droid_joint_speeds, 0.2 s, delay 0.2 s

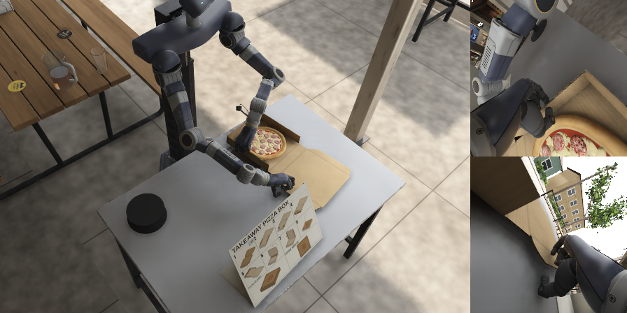R joints 16 56 -36 34 87 -45 -101, 750 -133 862, 57 12 -81, 31 89 34, 28, tips 16 17 107, 16 76 108, 6 44 74, -10 40 66, -21 39 60. L joints 11 57 -72 84 62 -63 -31, 467 -108 891, 21 0 -98, -1 100 0, 0, tips 18 -38 106, 20 -52 106, 6 -45 63, -10 -43 55, -22 -42 51. Torso joints 574. Base. Camera 1209 -1069 2389, -39 48 -79, 74 67 4

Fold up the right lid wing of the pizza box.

[-0.06, -0.02, 0.00, 0.01, -0.03, 0.06, 0.04, 0.71, 0.000, 0.000, 0.000, 0.000, 0.000, 0.000, 0.000, 0.000, 0.000, 0.000, 0.000, 0.000, 0.000, 0.000, 0.000, 0.00, 0.00, 0.00, 0.00, 0.00, 0.00, 0.00, 1.00, 0.000, 0.000, 0.000, 0.000, 0.000, 0.000, 0.000, 0.000, 0.000, 0.000, 0.000, 0.000, 0.000, 0.000, 0.000, 0.000, 0.000, 0.000, 0.00]
